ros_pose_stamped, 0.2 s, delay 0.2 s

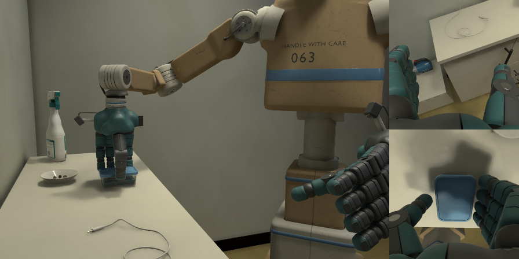R 385 -528 51, 1 0 -100, -70 -71 0, 87, tips 0 -58 180, 43 55 184, 14 55 184, -14 55 184, -43 55 184. L 577 57 106, 52 -76 -40, -85 -48 -19, 156, tips 0 96 181, 43 -93 184, 14 -93 184, -14 -93 184, -43 -93 184. Camera 1162 86 302, -90 -42 -14, -42 91 0
right_pose: {position: {x: 0.3854, y: -0.5284, z: 0.0514}, orientation: {x: -0.925, y: 0.379, z: -0.003, w: 0.001}}
right_gripper: {position: 0.0875}
right_thumb: {thumb_x: 0.0000, thumb_y: -0.0578, thumb_z: 0.1803}
right_index: {index_x: 0.0427, index_y: 0.0554, index_z: 0.1837}
right_middle: {middle_x: 0.0142, middle_y: 0.0554, middle_z: 0.1837}
right_ring: {ring_x: -0.0142, ring_y: 0.0554, ring_z: 0.1837}
right_little: {little_x: -0.0427, little_y: 0.0554, little_z: 0.1837}
left_pose: {position: {x: 0.5770, y: 0.0569, z: 0.1055}, orientation: {x: 0.697, y: -0.465, z: 0.507, w: 0.204}}
left_gripper: {position: 0.1564}
left_thumb: {thumb_x: 0.0000, thumb_y: 0.0963, thumb_z: 0.1806}
left_index: {index_x: 0.0427, index_y: -0.0935, index_z: 0.1836}
left_middle: {middle_x: 0.0142, middle_y: -0.0935, middle_z: 0.1836}
left_ring: {ring_x: -0.0142, ring_y: -0.0935, ring_z: 0.1836}
left_little: {little_x: -0.0427, little_y: -0.0935, little_z: 0.1836}

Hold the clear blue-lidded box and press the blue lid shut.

right_pose: {position: {x: 0.3850, y: -0.5280, z: 0.0929}, orientation: {x: -0.925, y: 0.379, z: -0.016, w: -0.005}}
right_gripper: {position: 0.1241}
right_thumb: {thumb_x: 0.0000, thumb_y: -0.0764, thumb_z: 0.1804}
right_index: {index_x: 0.0427, index_y: 0.0735, index_z: 0.1837}
right_middle: {middle_x: 0.0142, middle_y: 0.0735, middle_z: 0.1837}
right_ring: {ring_x: -0.0142, ring_y: 0.0735, ring_z: 0.1837}
right_little: {little_x: -0.0427, little_y: 0.0735, little_z: 0.1837}
left_pose: {position: {x: 0.5769, y: 0.0570, z: 0.1057}, orientation: {x: 0.697, y: -0.464, z: 0.507, w: 0.205}}
left_thumb: {thumb_x: 0.0000, thumb_y: 0.0966, thumb_z: 0.1807}
left_index: {index_x: 0.0427, index_y: -0.0936, index_z: 0.1832}
left_middle: {middle_x: 0.0142, middle_y: -0.0936, middle_z: 0.1832}
left_ring: {ring_x: -0.0142, ring_y: -0.0936, ring_z: 0.1832}
left_little: {little_x: -0.0427, little_y: -0.0936, little_z: 0.1832}
